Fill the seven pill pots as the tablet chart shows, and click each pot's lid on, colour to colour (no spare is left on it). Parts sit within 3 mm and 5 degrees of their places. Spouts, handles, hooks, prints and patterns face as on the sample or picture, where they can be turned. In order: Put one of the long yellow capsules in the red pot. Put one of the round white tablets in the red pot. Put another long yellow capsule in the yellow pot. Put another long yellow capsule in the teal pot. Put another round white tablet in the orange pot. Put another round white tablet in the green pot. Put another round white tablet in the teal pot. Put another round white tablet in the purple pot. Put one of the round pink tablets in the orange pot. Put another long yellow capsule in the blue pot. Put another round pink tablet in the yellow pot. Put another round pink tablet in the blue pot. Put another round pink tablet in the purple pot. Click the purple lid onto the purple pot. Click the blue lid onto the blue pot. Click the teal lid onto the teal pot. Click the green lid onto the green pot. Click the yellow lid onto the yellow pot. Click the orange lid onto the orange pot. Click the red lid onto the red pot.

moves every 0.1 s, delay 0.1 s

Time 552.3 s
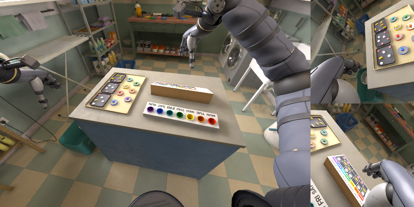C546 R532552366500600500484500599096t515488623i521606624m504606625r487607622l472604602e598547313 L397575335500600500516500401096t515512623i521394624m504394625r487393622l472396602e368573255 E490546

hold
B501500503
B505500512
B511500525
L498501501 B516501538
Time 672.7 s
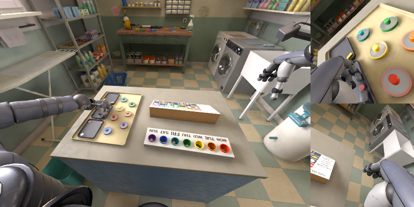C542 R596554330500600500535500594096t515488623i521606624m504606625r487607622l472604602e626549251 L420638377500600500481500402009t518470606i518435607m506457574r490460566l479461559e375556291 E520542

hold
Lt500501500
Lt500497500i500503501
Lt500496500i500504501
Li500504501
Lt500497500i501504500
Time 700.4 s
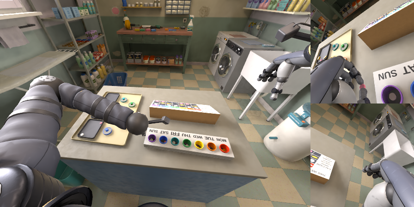C542 R596554330500600500535500594096t515488623i521606624m504606625r487607622l472604602e626549252 L487623332500600501517501401002t518466606i518443607m507455563r490458556l478458551e412555327 E520542

L521515490499495500500
L508517496500497500500t500496498i501505498r500499500
L501511499500498500500
hold
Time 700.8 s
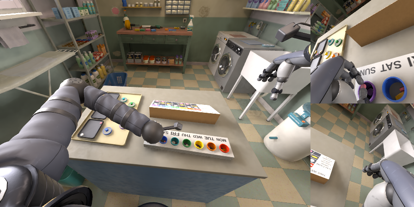C542 R596554330500600500535500594096t515488623i521606624m504606625r487607622l472604602e626549252 L494629329499600500524500403002t518466606i519443608m507455563r490457556l478458551e428560333 E520542

hold
hold
Lt500498499i500503499
L499498500t500500499i500501500
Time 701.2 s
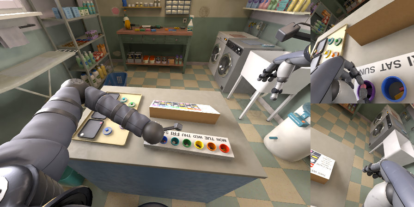C542 R596554330500600500535500594096t515488623i521606624m504606625r487607622l472604602e626549252 L495629329500600500524500403002t518466606i519443608m507455563r490457556l478458551e428561333 E520542

Lt500502500i500498500
L500496500t500503500i500497499
L500488500t500505501i500495500
L499479501t500506502i499492500m500501504r500502503l501502502
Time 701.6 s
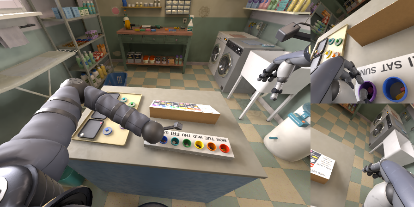C542 R596554330500600500535500594096t515488623i521606624m504606625r487607622l472604602e626549252 L495628329500600500524500403005t518468606i518441608m507455563r490457556l478458551e428561333 E520542

L496470502t500504500m500501506r500501503l501502503
Re500499500 L490464505r500502506l501502506e483477495
L479467511m500500506r500500504l500500504e468477490
L470474517m500500506r500501503l500500503e458483483
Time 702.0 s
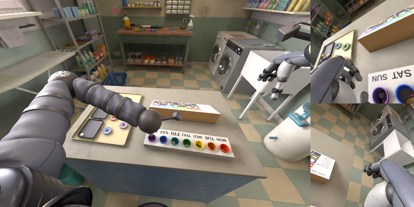C542 R596554330500600500535500594096t515488623i521606624m504606625r487607622l472604602e626549252 L491614331500600500524500403013t518473606i518434608m507456568r490459561l479461555e424553332 E520542

L465483519r500500502l500500502e454492479
L467490518t499500500r500500502e458496478
L473494515r500500502l500500502
L481496511r500500502
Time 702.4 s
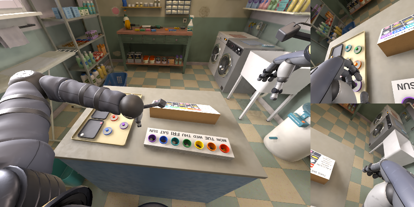C542 R596554330500600500535500594096t515488623i521606624m504606625r487607622l472604602e627549251 L478608338500600500524500403013t518473606i517434608m507456574r490459564l478461558e406549324 E520542

L490497506l501500501
Lr500501501
Lr500501501
hold
hold
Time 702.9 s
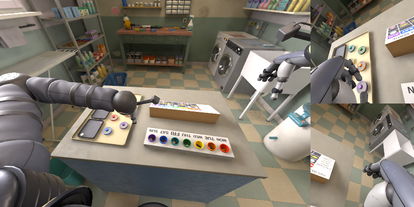C542 R596554330500600500535500594096t515488623i521606624m504606625r487607622l472604602e626549251 L474606341500600500524500403013t517473606i517434608m507456574r490460566l479461559e399549319 E520542

Lt501502504i499496506m499501505
Lt501512514i500484515m499498521
Lt500525518i502470517m498478543
Lt499533513i504468510m500445545
Lt500527504i506478501m500446529
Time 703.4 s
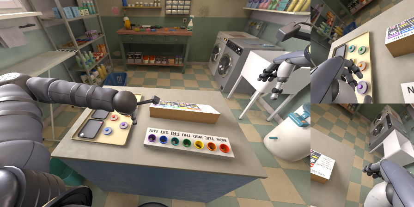C542 R596554330500600500535500594096t515488623i521606624m504606625r487607622l472604602e626549251 L474606341500600500524500403033t518484619i517417623m505454596r490460566l479461559e399549320 E520542

Lt498515499i505490498m502458509
Lt498507498m501481500
hold
hold
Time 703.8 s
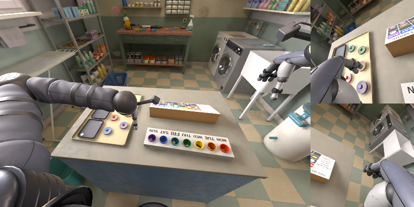C542 R596554330500600500535500594096t515488623i521606624m504606625r487607622l472604602e626549251 L474607341500600500524500403096t516511623i523395624m506395625r490460566l479461559e399549320 E520542

L493501504t500490501i500509501m500505500
L484503509t500483502i500516502m500512500
L475505513t500484501i500515501m500512500
L469507516t499487500i500512500m500512500
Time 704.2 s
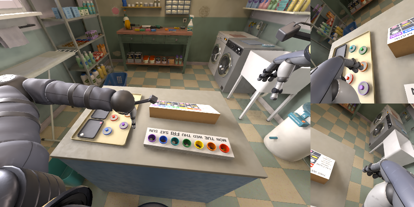C542 R596554330500600500535500594096t515488623i521606624m504606625r487607622l472604602e626549251 L469607343500600500524500403081t516500624i523406626m506402625r490460566l479461559e393550315 E520542

L465512519t499488500i500510500m500512500
L466518519t500486500i500511500m500512500
L475526514t500486500i500512500m500512500
L485531508t500489500i500512500m500512500
